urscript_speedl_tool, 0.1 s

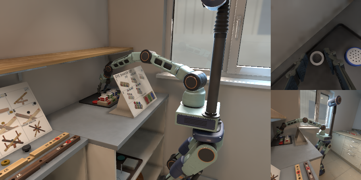R -289 498 1692, -35 81 47, 81 0 59, 46. Base. Camera 534, 0 28 96, 100 -1 0

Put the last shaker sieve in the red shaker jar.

speedl(in_tool([0.000, 0.000, 0.000, 0.00, 0.00, 0.00]), a=5)
rq_move(193)
set_base([0.000, 0.000, 0.00])
